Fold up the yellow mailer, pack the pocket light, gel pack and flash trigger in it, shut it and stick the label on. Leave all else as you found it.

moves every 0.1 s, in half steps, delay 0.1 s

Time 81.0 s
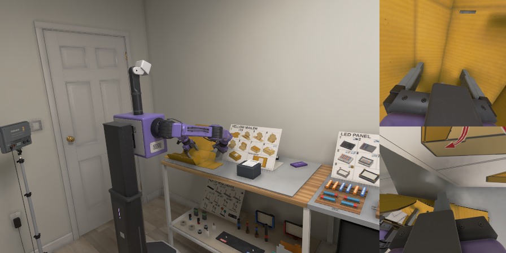C511 R547651691471584547562553443000e539579588 L505652717539587531441549436092e410580730

R416508461498502490500e506480450
R418502491495504484500e503478480
R419500517493506478500
R423502539491506474500
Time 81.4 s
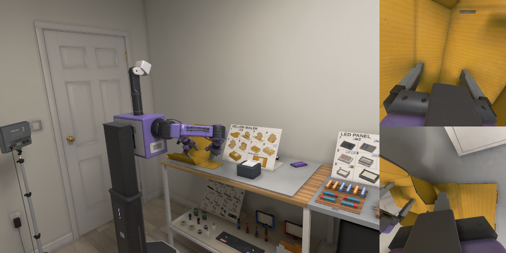C511 R536653684476586546564550441000e540576581 L505652717539587531441549436093e410580730

R436504561487506471500
R453508572483504467500
R473510581481502467500
R491510582483502467500e469488619
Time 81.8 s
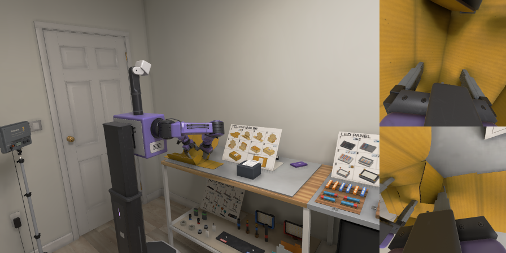C511 R524653691490591540568536436000e540572592 L505652717539587531441549436093e410580730

R500506562487502476500
R503502530
R501492470494500496500
R501480420492498500500
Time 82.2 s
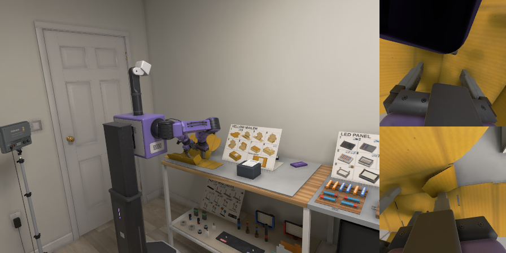C511 R523654702504594533572520433000e536570608 L505652717539587531441549436093e410581730

R508448404486498501500e523458425
R515422417484498501500e517450431
R514428449e510460452
hold
